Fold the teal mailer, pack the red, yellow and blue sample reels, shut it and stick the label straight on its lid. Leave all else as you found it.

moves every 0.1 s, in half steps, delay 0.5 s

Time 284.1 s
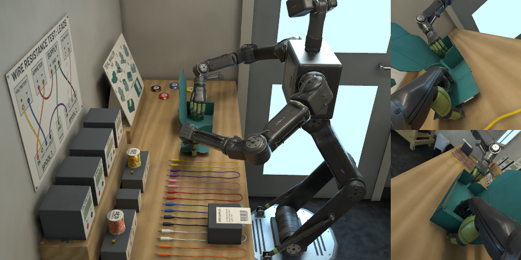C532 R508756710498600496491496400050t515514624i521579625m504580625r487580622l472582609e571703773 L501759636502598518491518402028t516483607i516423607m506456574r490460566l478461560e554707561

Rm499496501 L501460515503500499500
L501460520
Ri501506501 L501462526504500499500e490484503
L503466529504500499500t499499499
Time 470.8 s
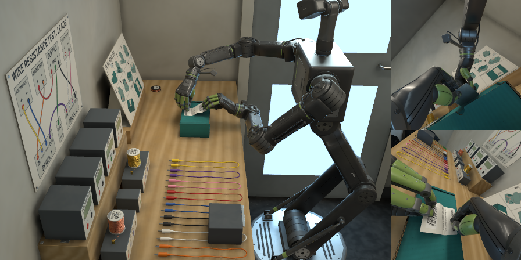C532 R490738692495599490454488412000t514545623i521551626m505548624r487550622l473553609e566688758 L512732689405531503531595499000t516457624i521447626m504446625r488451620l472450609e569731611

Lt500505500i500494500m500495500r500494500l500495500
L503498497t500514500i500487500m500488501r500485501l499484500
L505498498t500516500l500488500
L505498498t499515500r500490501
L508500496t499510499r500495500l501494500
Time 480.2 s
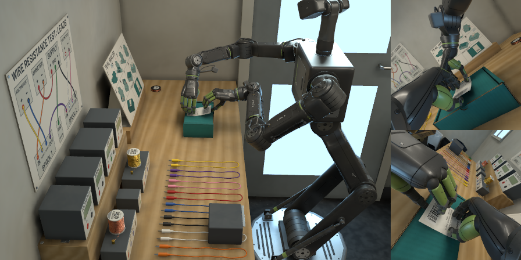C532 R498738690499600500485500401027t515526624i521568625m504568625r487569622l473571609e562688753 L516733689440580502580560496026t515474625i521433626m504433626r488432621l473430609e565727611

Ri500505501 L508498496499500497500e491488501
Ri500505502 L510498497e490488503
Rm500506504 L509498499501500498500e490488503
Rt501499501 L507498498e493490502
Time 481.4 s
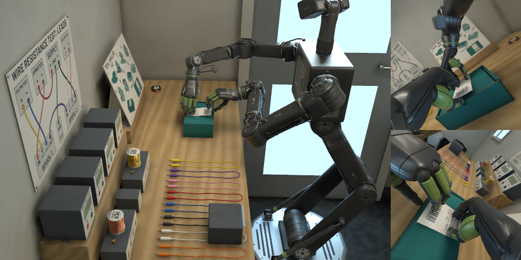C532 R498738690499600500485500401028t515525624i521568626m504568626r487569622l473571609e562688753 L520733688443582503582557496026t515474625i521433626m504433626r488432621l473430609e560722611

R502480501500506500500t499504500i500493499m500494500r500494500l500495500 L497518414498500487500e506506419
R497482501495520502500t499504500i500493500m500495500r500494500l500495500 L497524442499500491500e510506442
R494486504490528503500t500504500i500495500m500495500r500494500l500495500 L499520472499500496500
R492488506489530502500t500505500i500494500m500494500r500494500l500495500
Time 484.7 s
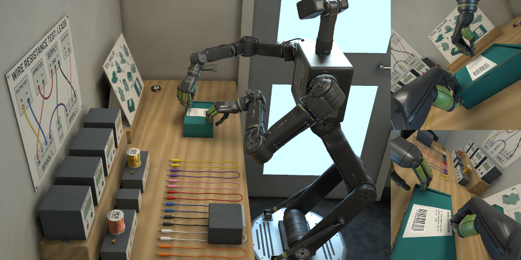C532 R493733692495599491452490413000t514539624i521548625m505549625r487551622l473553609e567688760 L521739666452588503588548494026t515474625i521433626m504432625r488432621l473430609e562726587

Rt500504499 L499514496m500503501
hold
R501500498 Lm500503501
R499510496
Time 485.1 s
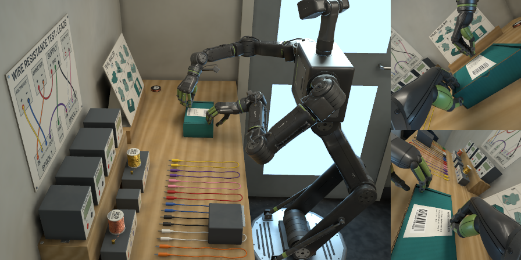C532 R493733692495599491452490413000t514539624i521548625m505549625r487551622l473553609e567688759 L521740666451587503587549494027t515474625i521433626m504431625r488432621l473430609e562726587

R496524492 Lm500504502
R498524493
R501516496
R501512498t501507497i500500499m500499499
R501512498t502518493i499494497m500496498 L499516496
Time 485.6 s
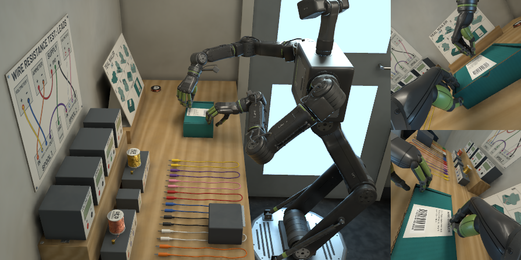C532 R493734692495599491452490413000t514539624i522548625m505549625r487551622l473553609e567688759 L521740666451587503587549494026t515474625i521433626m504432625r488432621l473430609e562726587

R506510496t504528486i499489494m500493496 Lm500504500
R512508496t504528486i499489494
R518506496t504525487m500493497r500498500l500499500
R525506496i496495496m501494497r500500499l500500499 Lm500504500
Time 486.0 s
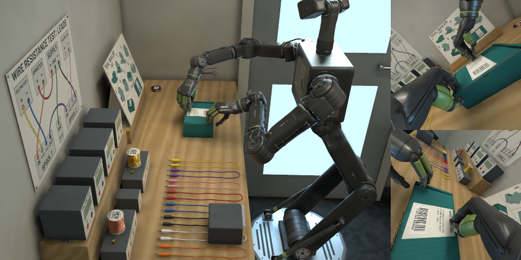C532 R492737691495599491452489413000t514540624i522548625m505549625r487551622l473553609e567690758 L521740666451587503587549494026t515473625i521433626m504432626r488432621l473430609e562726587

R527506497l500501500 L502514494
R527506497t503513493i496494497r500501500l500501500
R527506497i497492497
R527506497t503513494i497491496
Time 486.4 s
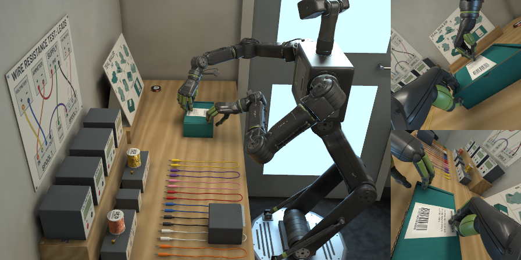C532 R494738691495599491452489413000t514549620i524544623m504549624r487551622l473553609e567690759 L521740666451587503587549494026t515473625i521433626m504433625r488432621l473430609e562726587

R527506497
R527506497t501507497i496495497m500496499 Lm500504500
R527506497t500499501i496500499m500498500
R527508497t499491504i497503501m500501501
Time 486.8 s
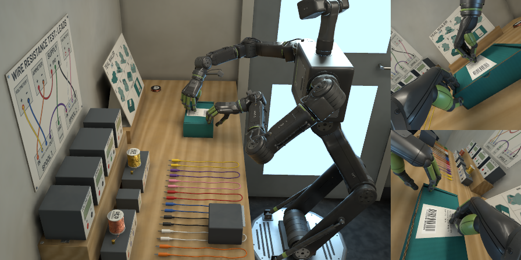C532 R498738691494599491452489413000t515555617i523546623m504548623r487551621l473553609e570690762 L521740666451587503587549494026t515474625i521433626m504432625r488432621l473430609e562726587

R529508497t499488504i499503501m500502501
R529508497i500502501
R529508497t499489503i501502501
R527506497t498489504i501502502m500501502
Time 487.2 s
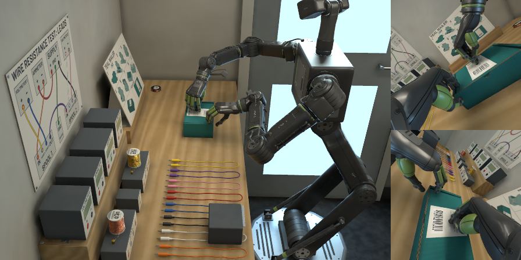C532 R503738690494599491452489413000t515555618i524545623m504548624r487551622l473553609e572690764 L521740666451587503587549494026t515473625i521433626m504432626r488432621l473430609e562726587

R527506497t498489504
R527508497t497489503i502503502 Lm500504499
R529508497
R529508497m499503502
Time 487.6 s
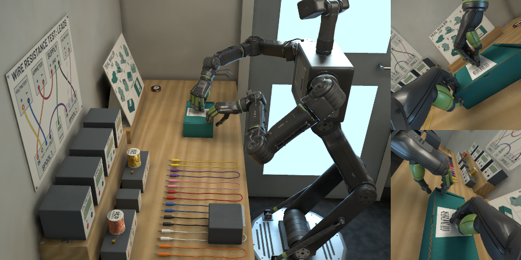C532 R508738690494599491452489413000t514554618i523548624m504548624r487551622l473553609e575690767 L521740666451587503587549494026t515474625i521433626m504432626r488432621l473430609e562726587

R524506498t496490502i501503501
R520506499i502504501 Lm500505500
R514506497t496490502 L501514496
Rt495490502
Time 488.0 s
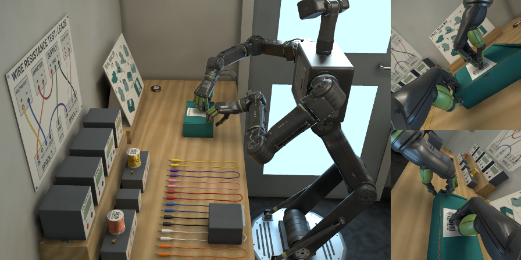C532 R513738690494599491452489413000t515552618i524548625m504547624r487551622l473553609e578689769 L521740666451587503587549494026t515474625i521433626m504432625r488432621l473430609e562726587

hold
R504506499i503506502
hold
hold
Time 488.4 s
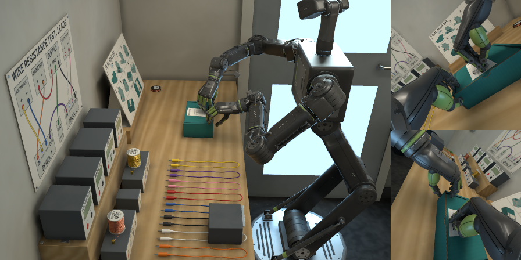C532 R517739689494599491452489413000t514551617i524547625m503546624r487551622l473553609e580689770 L521740666451587503587549494026t515474625i521433626m504432625r488432621l473430609e562726587

R502506494498500499500i502506502
R498506487492500504500 Lm500506501
R494506476487500508500
R488506474487500508500 L500516494
R483506477490500505500 L500516494
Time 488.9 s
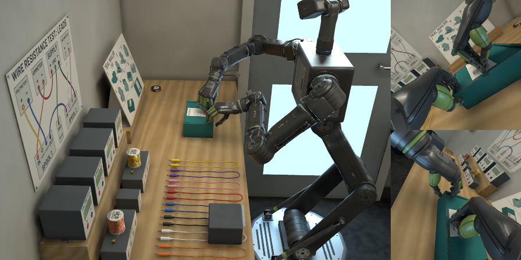C532 R517739689494599491452489413000t514550616i525547625m504546623r487551622l473553609e580689770 L521740666451587503587549494026t515474625i521433626m504432625r488432621l473430609e562726587

R476506485
R469506491 L499516496500498494500m500506499
R467506497505500498500
R467506499508500496500
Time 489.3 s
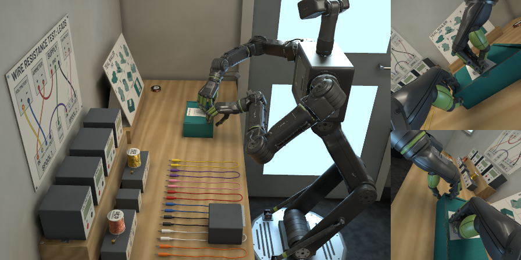C532 R516739687491598485453483414000t514550616i525547625m504545623r487551622l473553609e581691770 L521740666451587503587549494026t515473625i521433626m504432626r488432621l473430609e562726587

R467506499508500494500
R464506500508500494500i500499500 Lm500506499
R464506500508500496500
R466506501508500496500i499499500
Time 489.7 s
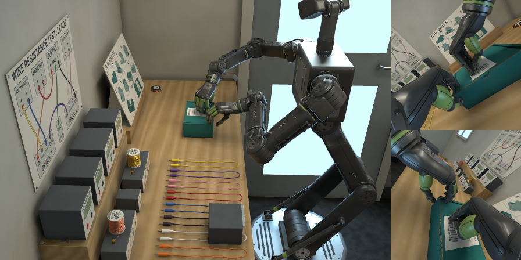C532 R511739684489597480453477415000t515548617i526552626m504544622r487551622l473553609e578693768 L521739666451587503587549494026t515474625i521433626m504432626r488432621l473430609e562726587

R465508502510500497500 Lm500507499
R466508507508500496500
R473508516 Lm500507499
R482508526 Lm500507498
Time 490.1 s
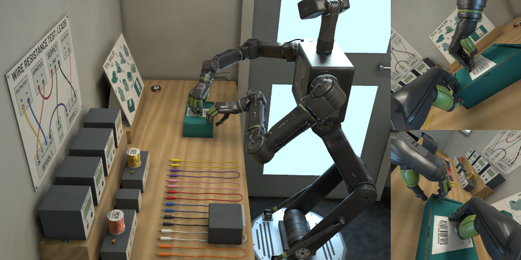C532 R505738684492598485453483414000t515548617i527552626m504544622r487551622l473553609e572692763 L521740666451587503587549494026t515473625i521433626m504432626r488432621l473430609e562726587

R491508531
R499508533
R502508535
R508508532 Lm501507499
